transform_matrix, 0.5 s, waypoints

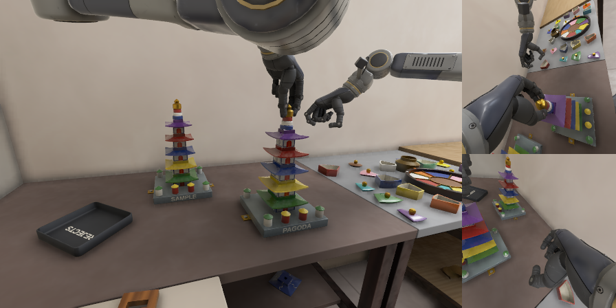R 466 -153 211, -20 28 -94, 81 58 0, 24, tips 16 20 106, 17 74 107, 6 44 74, -10 41 66, -22 39 59. L 357 36 281, 1 0 -100, -57 82 0, 21, tips 14 -28 125, 23 -64 126, 6 -63 126, -10 -40 66, -21 -39 60. Camera -125 319 334, 92 -27 -29, -28 -96 1
right matrix: -0.548 0.813 -0.197 0.466 0.765 0.582 0.277 -0.153 0.340 0.001 -0.940 0.211; gripper: 0.024; thumb: 0.016 0.020 0.106; index: 0.017 0.074 0.107; middle: 0.006 0.044 0.074; ring: -0.010 0.041 0.066; little: -0.022 0.039 0.059
left matrix: -0.823 -0.569 0.009 0.357 -0.569 0.823 0.001 0.036 -0.008 -0.004 -1.000 0.281; gripper: 0.021; thumb: 0.014 -0.028 0.125; index: 0.023 -0.064 0.126; middle: 0.006 -0.063 0.126; ring: -0.010 -0.040 0.066; little: -0.021 -0.039 0.060

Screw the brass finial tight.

right matrix: -0.548 0.813 -0.197 0.466 0.765 0.582 0.276 -0.153 0.339 0.001 -0.941 0.212; thumb: 0.016 0.019 0.107; index: 0.016 0.074 0.107; ring: -0.010 0.040 0.065; little: -0.021 0.039 0.059
left matrix: -0.998 0.058 0.003 0.358 0.058 0.998 -0.001 0.037 -0.003 -0.001 -1.000 0.280; gripper: 0.002; thumb: 0.015 -0.048 0.119; index: 0.022 -0.054 0.122; middle: 0.006 -0.056 0.122; ring: -0.010 -0.040 0.061; little: -0.020 -0.040 0.055
